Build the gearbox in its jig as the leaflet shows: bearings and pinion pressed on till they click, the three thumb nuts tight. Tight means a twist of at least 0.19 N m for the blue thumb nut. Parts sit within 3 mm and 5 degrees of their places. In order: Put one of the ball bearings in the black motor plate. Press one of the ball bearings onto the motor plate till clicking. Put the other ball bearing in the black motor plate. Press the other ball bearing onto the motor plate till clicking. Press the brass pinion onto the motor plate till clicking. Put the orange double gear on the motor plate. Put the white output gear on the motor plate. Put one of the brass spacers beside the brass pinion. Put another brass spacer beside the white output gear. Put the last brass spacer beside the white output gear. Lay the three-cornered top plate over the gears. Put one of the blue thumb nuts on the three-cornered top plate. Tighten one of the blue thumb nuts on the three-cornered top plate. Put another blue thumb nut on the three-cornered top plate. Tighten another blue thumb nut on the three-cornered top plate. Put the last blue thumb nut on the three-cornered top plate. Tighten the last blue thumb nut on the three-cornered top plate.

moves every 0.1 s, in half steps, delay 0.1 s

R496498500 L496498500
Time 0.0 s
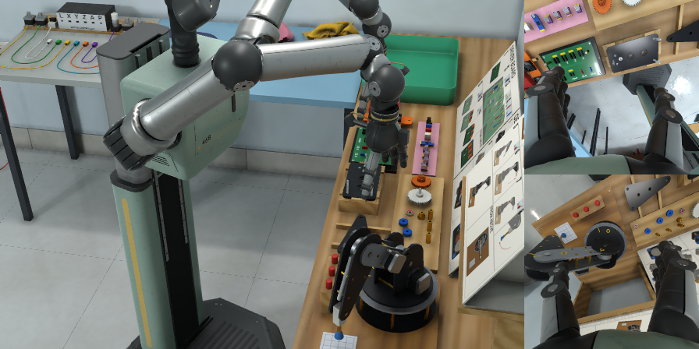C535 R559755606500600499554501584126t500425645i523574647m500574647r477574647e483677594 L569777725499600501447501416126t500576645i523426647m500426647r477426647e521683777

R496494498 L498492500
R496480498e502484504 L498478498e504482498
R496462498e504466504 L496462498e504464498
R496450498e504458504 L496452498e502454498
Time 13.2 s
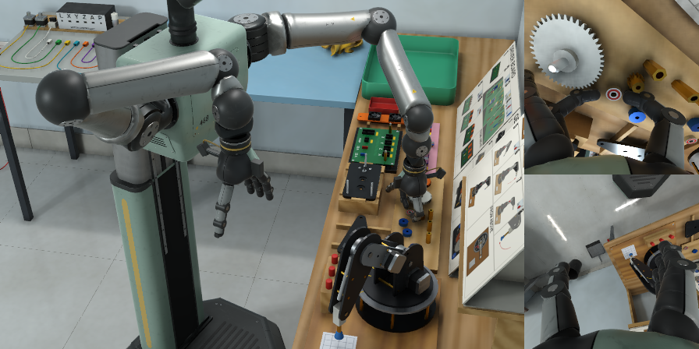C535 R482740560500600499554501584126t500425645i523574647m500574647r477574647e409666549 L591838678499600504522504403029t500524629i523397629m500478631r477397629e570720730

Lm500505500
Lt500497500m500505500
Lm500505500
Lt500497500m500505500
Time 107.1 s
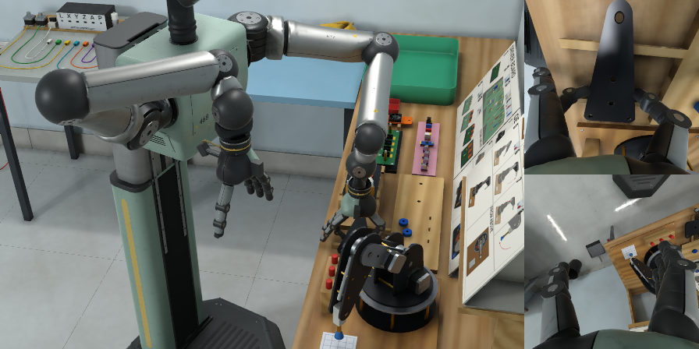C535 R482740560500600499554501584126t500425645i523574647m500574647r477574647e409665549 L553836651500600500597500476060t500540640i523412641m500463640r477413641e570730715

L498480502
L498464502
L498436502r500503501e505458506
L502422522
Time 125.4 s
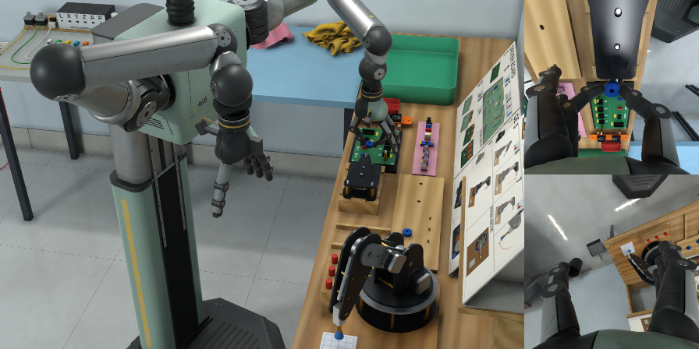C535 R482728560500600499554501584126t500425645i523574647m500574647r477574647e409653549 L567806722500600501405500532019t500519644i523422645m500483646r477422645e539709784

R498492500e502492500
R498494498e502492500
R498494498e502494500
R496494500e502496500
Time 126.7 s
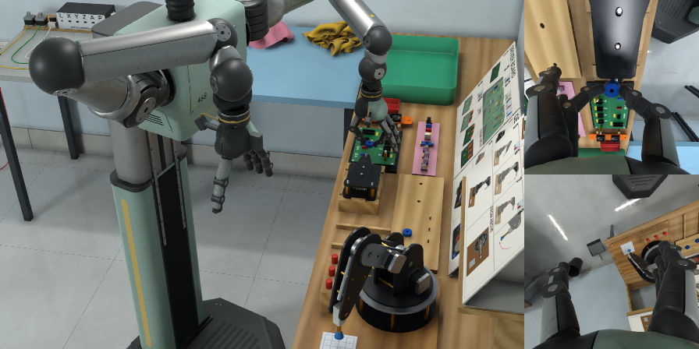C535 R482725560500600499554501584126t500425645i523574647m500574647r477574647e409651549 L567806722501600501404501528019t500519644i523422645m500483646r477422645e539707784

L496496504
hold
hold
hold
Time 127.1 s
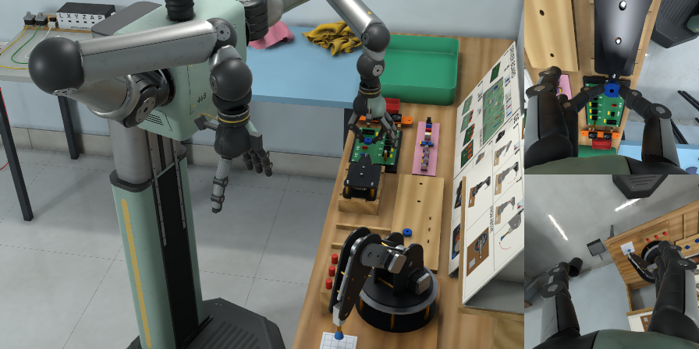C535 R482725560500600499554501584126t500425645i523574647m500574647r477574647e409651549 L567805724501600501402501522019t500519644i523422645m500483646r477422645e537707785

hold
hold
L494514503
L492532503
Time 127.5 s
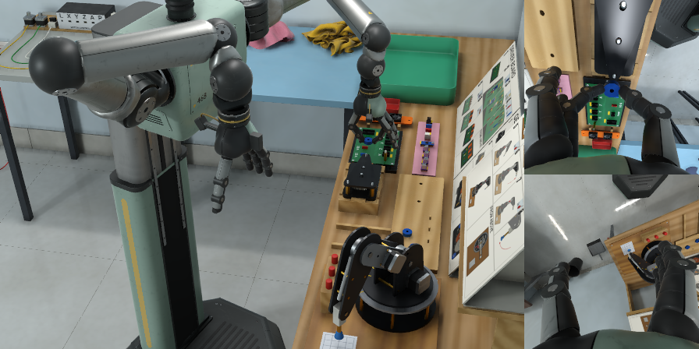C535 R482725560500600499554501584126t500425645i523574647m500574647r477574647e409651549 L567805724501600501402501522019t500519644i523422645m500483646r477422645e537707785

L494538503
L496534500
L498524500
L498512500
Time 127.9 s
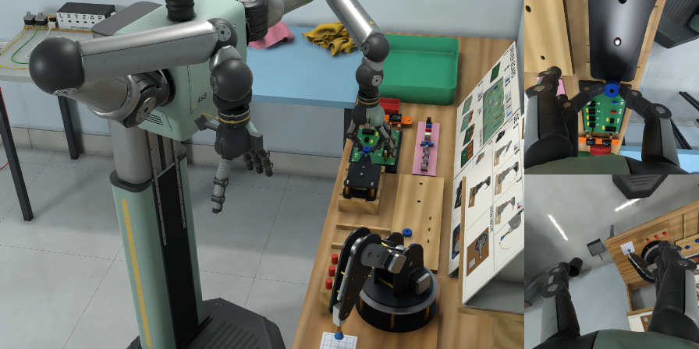C535 R482725560500600499554501584126t500425645i523574647m500574647r477574647e409651549 L566814724500600501402500522019t500519644i523422645m500483646r477422645e539708784

L496506500
hold
L500504500
hold
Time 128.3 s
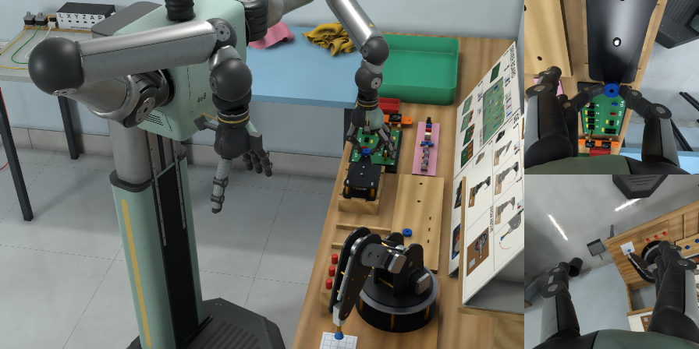C535 R482725560500600499554501584126t500425645i523574647m500574647r477574647e409651549 L566815724501600501402500522019t500519644i523422645m500483646r477422645e539708784

hold
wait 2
L500500500498544496500
L500500500495590494500
L500500502498606496500
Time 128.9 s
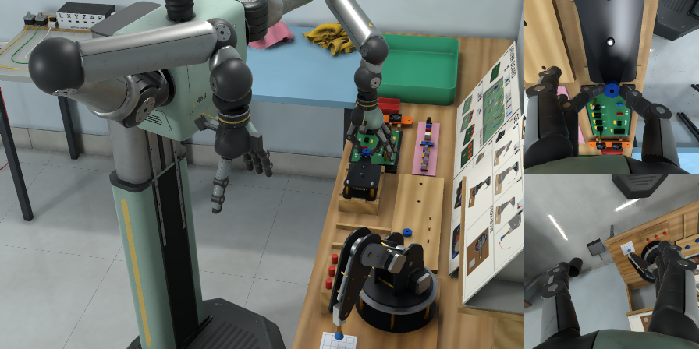C535 R482725560500600499554501584126t500425645i523574647m500574647r477574647e409651549 L566815724502600499410502543019t500519644i523422645m500483646r477422645e539708784

L500500502500610498500
L500500502500612498500
L500500502500610498500
L500500500500608498500
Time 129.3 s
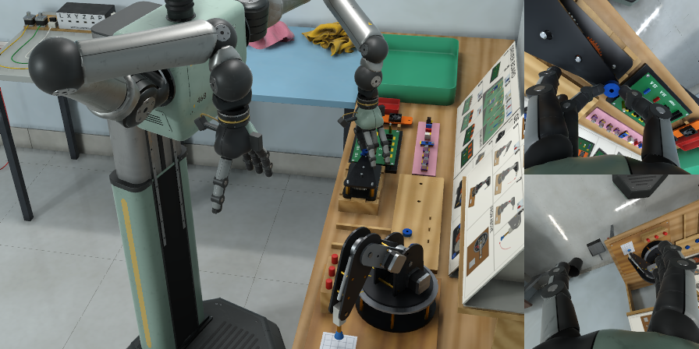C535 R482725560500600499554501584126t500425645i523574647m500574647r477574647e409651549 L566815724500600497471503596019t500519644i523422645m500483646r477422645e537708785

L500500500500608498500
L500500502500610498500
L502500502502608498500
L502500500502608498500m500522491e513498491
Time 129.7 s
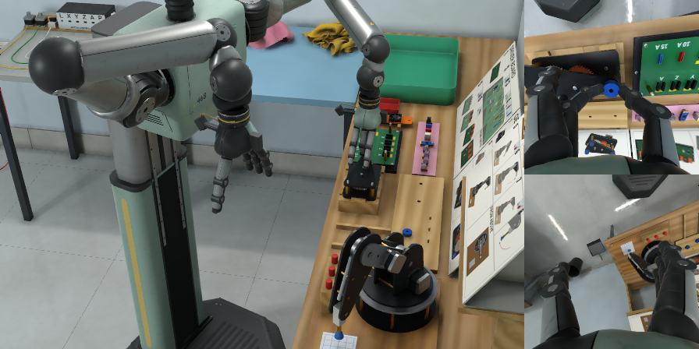C535 R482725560500600499554501584126t500425645i523574647m500574647r477574647e409651549 L566815724498600497550503587019t500518644i523422645m500482646r477422645e538708785

L500500500500610498500
L500502500500610498500
L500502500500610498500
Re502500502 L500500500500610498500e511496491
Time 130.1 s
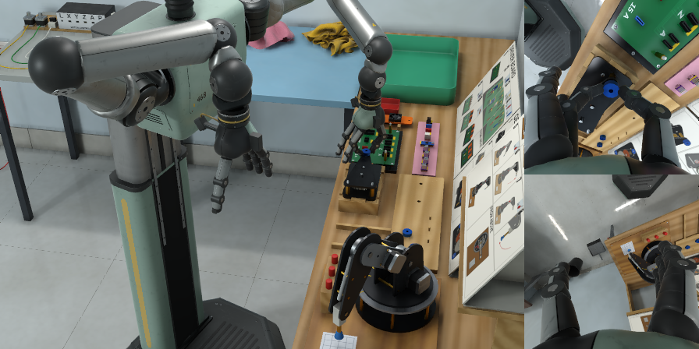C535 R482725560500600499554501584126t500425645i523574647m500574647r477574647e409651549 L566815724497600499597503522019t500518643i523422645m500482646r477422645e540708783

L500500500500610498500
L500500500500616496500
L500502500500612496500
L500502500502608498500
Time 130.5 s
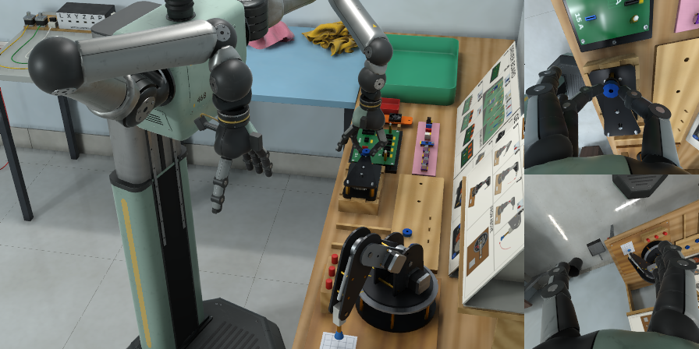C535 R482725560500600499554501584126t500425645i523574647m500574647r477574647e409651549 L566815724497600501582503443019t500518644i523422645m500482646r477422645e541708782

L500500500502610498500
L500500500500608498500
L500502500498608498500
L500502500498610498500
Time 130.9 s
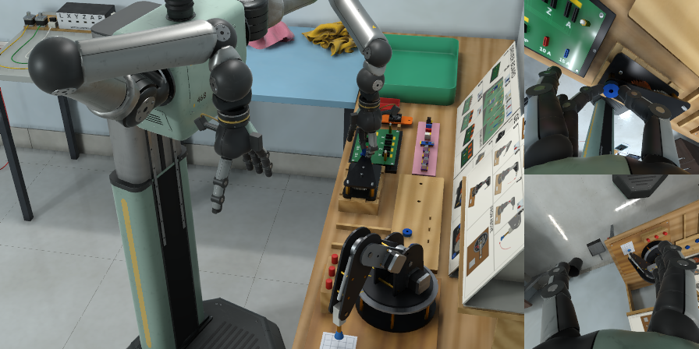C535 R482725560500600499554501584126t500425645i523574647m500574647r477574647e409651549 L566815724499600503514503401019t500518644i523422645m500482646r477422645e542708781

L500500500500608496500
L500500500500610496500
L500502500500602498500
L500502500500564500500
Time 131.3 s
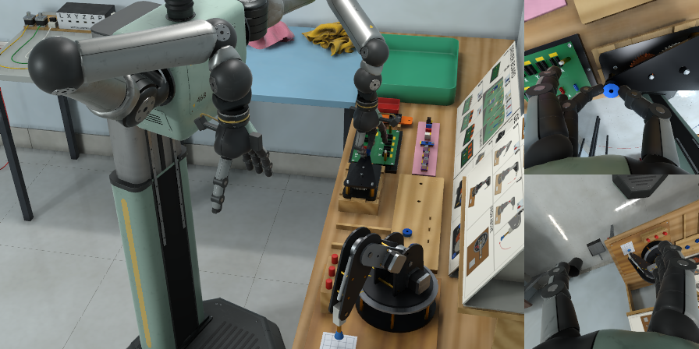C535 R482725560500600499554501584126t500425645i523574647m500574647r477574647e409651549 L565815724502600502438503422019t500518644i523422645m500482646r477422645e540708783

hold
hold
hold
L502500500498498498500t500493498m500512496
Lt500499500m500501500
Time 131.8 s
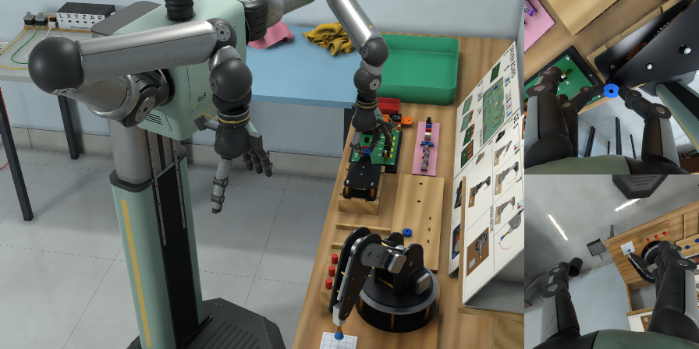C535 R482725560500600499554501584126t500425645i523574647m500574647r477574647e409651549 L565815724502600502424503435019t500518644i523422645m500482646r477422645e540708783

L500502500500500500500t500501500m500499500
L500502500500494500500
L500498500500456500500m500499500
L500496500500416502500t500501500m500499500
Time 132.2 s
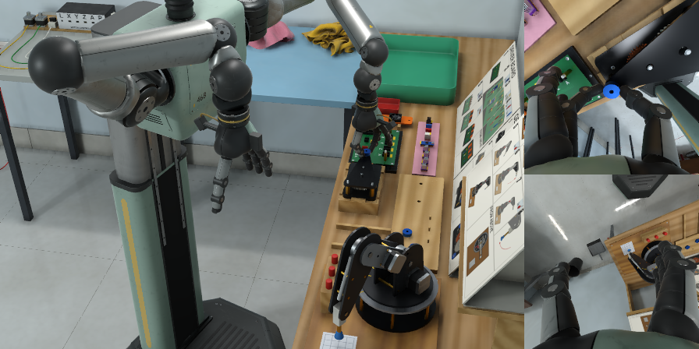C535 R482725560500600499554501584126t500425645i523574647m500574647r477574647e409651549 L566816724502600502426503433022t500521644i523422645m500481646r477422645e540708783

L500496500500396502500t500503500m500496500
L500496500500392500500t500504499m500497500
L498498500500392500500
L498500500500392502500t500502500i500488493m500498500r500488493
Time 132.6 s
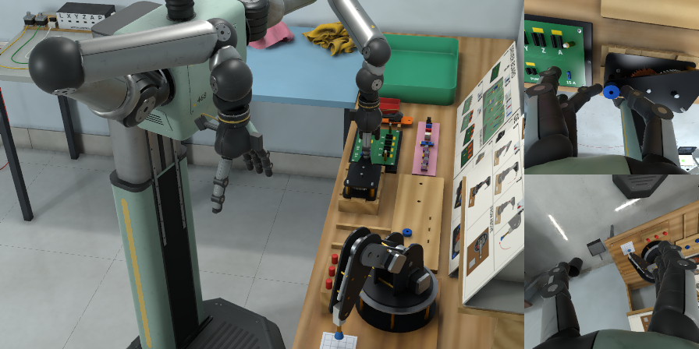C535 R482725560500600499554501584126t500425645i523574647m500574647r477574647e409651549 L566815724501600503489503401027t500523644i523422645m500478646r477422645e541708782

L498498500500392502500t500501501i500482489m500498500r500483490
L498498502500394502500t500501501i500481488r500483490
L498498500500392500500t500501501i500486490r500487491
L498498500500392500500i500491493r500490493
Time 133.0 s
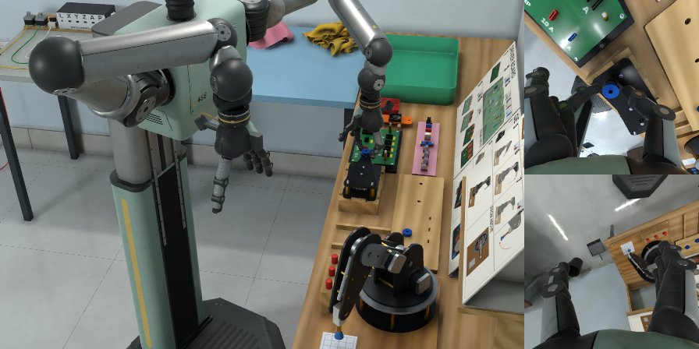C535 R482725560500600499554501584126t500425645i523574647m500574647r477574647e409651549 L566815724498600503565503424032t500525644i523407637m500476646r477408637e541709782

L498498500498394500500
L498498500498392502500r500496496
L498498500500394502500r500498498
L498498500500394502500i500499499
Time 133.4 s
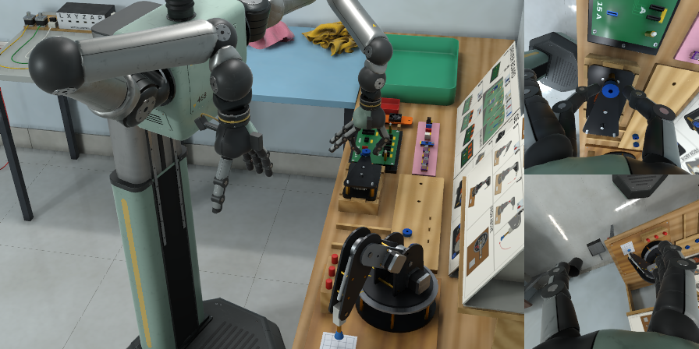C535 R482725560500600499554501584126t500425645i523574647m500574647r477574647e409651549 L566815724497600500600503497033t500526645i523398630m500476646r477399630e540709783

L496500502500392502500
L498498500500392500500
L498498500500394500500
L496498500500392502500
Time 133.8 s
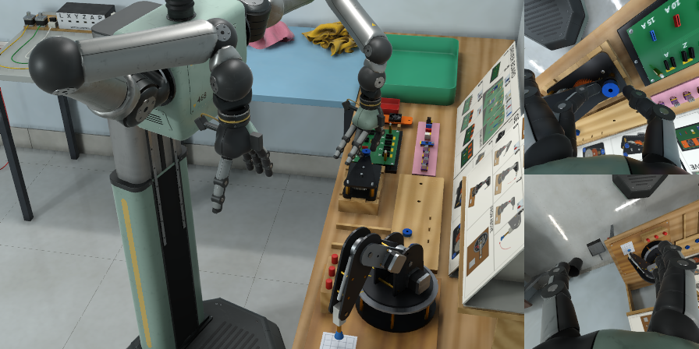C535 R482725560500600499554501584126t500425645i523574647m500574647r477574647e409651549 L566815724498600498563503577033t500526645i523398629m500476646r477398629e538708784

L498498500498392502500
L498498500498394502500
L498498500500392502500
L498498500500392502500
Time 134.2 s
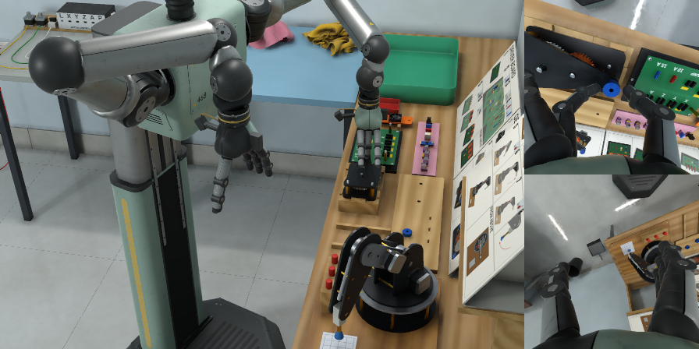C535 R482725560500600499554501584126t500425645i523574647m500574647r477574647e409651549 L566815724499600497496503600033t500526645i523398629m500476646r477398629e537708785

L496500500500394500500
L498498500500394500500
L498498498500392502500
L496498498500400502500
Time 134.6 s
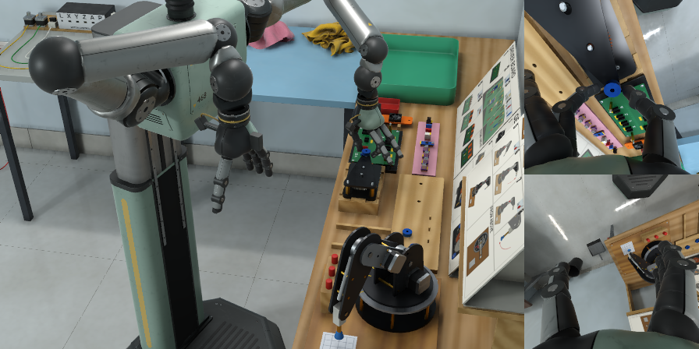C535 R482725560500600499554501584126t500425645i523574647m500574647r477574647e409651549 L566815724502600498418503557033t500526645i523398629m500476646r477398629e538708785

L498498500500438500500
L498498500500478500500
hold
hold
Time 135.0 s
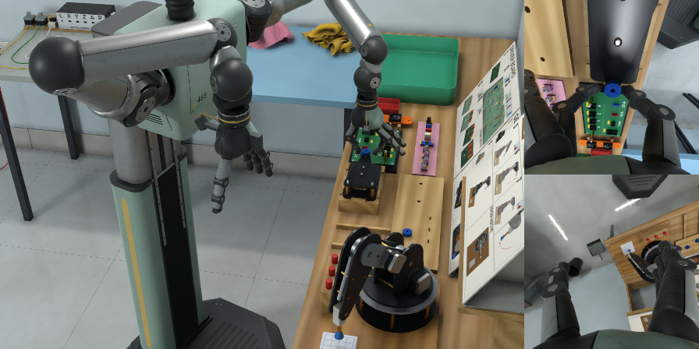C535 R482725560500600499554501584126t500425645i523574647m500574647r477574647e409651549 L566815724502600499403502522033t500526645i523398629m500476646r477398629e538709785

Lt500499500m500502500
Lt500495500m500505500
Lt500492500
Lt500495500m500505500
Lt500501500m500505500
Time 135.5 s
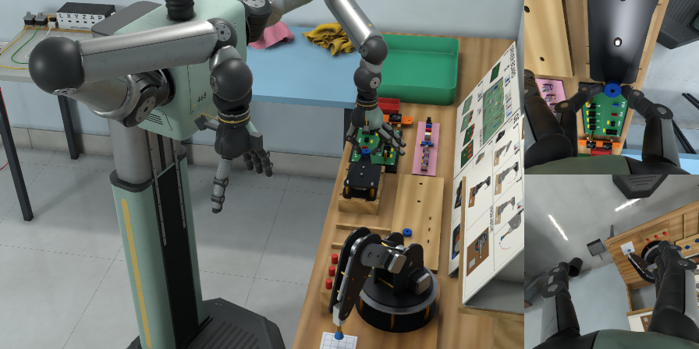C535 R482725560500600499554501584126t500425645i523574647m500574647r477574647e409651549 L566815724502600499403502522025t500522645i523398629m500480646r477398629e538709785

Lt500501500m500505500
Lt500495499m500505499
Lt500488496i500504504m500512495r500504503
Lt500482494i500506505m500520491r500506505
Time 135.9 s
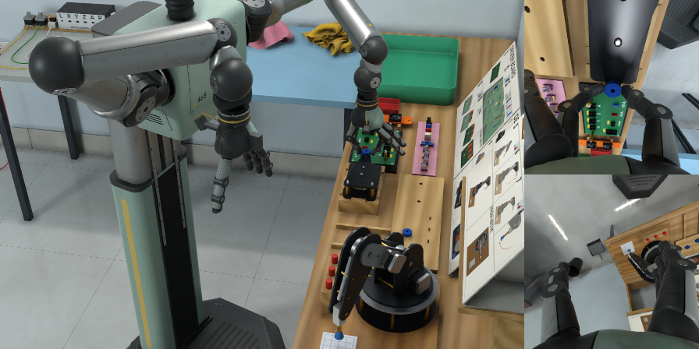C535 R482725560500600499554501584126t500425645i523574647m500574647r477574647e409651549 L566815724502600499403502522022t500522645i523398629m500483647r477398629e538709785

Li500506505m500522490r500506505
Lt500483494i500506505m500522490r500506505
Li500506505r500506505
Li500507505r500507505
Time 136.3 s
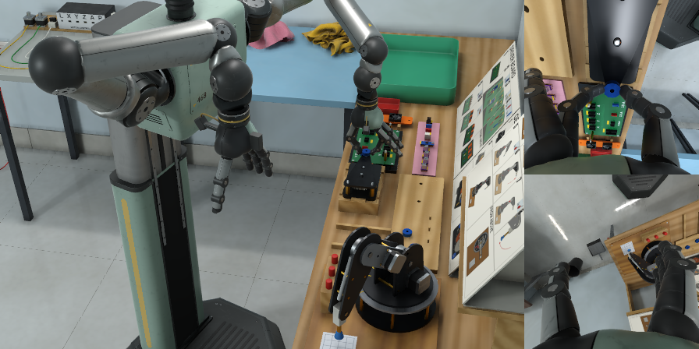C535 R482725560500600499554501584126t500425645i523574647m500574647r477574647e409651549 L565815724502600499403502522020t500520645i523404635m500483646r477405635e538709785

Li500506504r500507504
L498498500500508498500r500507504
L498498500500546498500i500505503r500507504
L500498500500586498500i500505503r500507504
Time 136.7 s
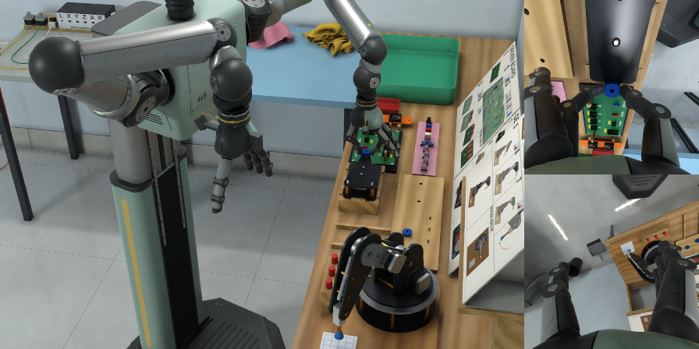C535 R482725560500600499554501584126t500425645i523574647m500574647r477574647e409651549 L565815724503600499404503529019t500520645i523411640m500483646r477413640e538709785

L500498500500606500500i500505503r500507504
L500498500500610498500
L500498500500608498500i500503501r500504502
L500498500500608498500
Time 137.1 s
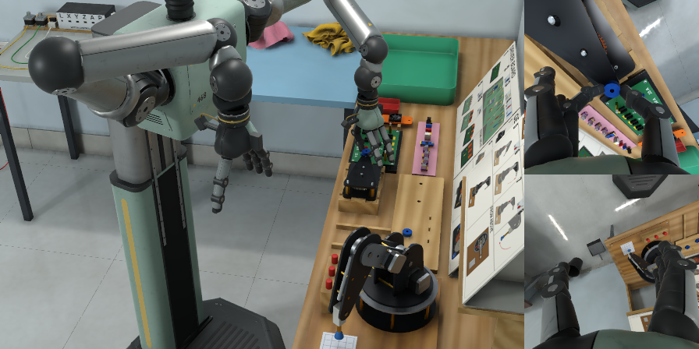C535 R482725560500600499554501584126t500425645i523574647m500574647r477574647e409651549 L565815724501600497454503589019t500520645i523416643m500483646r477420644e537708785

L500498502500606498500i500502501
L500498502502608498500i500504502m500523490
L500498500502608498500
L500498500500606498500
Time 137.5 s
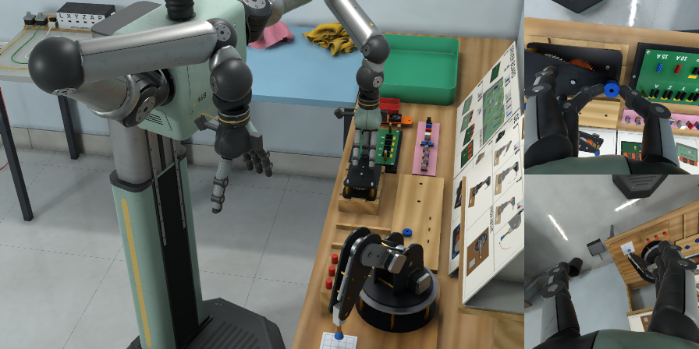C535 R482725560500600499554501584126t500425645i523574647m500574647r477574647e409651549 L566815724499600498534503594019t500520645i523419644m500483646r477422645e538709785

L500498500500608498500
L500498500502608498500
L500498500502608498500
L500498500500608498500
